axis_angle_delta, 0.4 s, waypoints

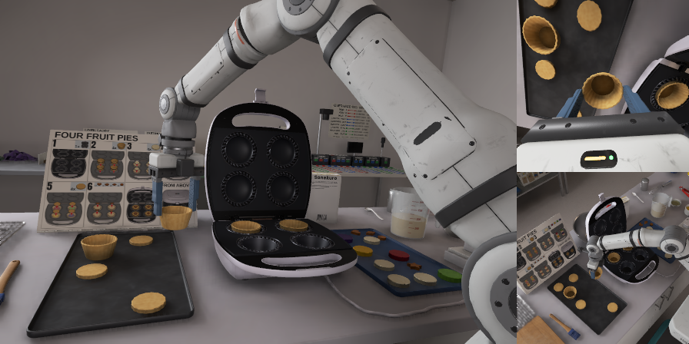R 629 250 128, 0 1 -100, 33 -94 -1, 73. Base. Camera -102 352 327, 92 -37 -15, -36 -93 7

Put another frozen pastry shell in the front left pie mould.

position: -8.1 -13.8 0.6; rotation: 0.08 0.07 -0.99 0.5; gripper: 6.8
base: 0.0 0.0 0.0
